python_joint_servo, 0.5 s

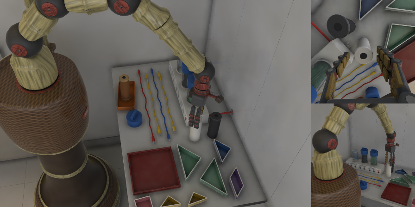R joints -7 41 33 67 0 38 -158, 696 86 154, 0 0 -100, -25 -97 0, 72. Torso joints 397. Camera 693 -829 1273, -13 65 -75, 98 20 0
arm.servo_j([-0.127, 0.724, 0.581, 1.168, 0.001, 0.662, -2.757])
arm.gripper.move(0.072)
torso.move(0.397)

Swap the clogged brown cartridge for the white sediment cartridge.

arm.servo_j([-0.127, 0.731, 0.584, 1.166, 0.001, 0.651, -2.758])
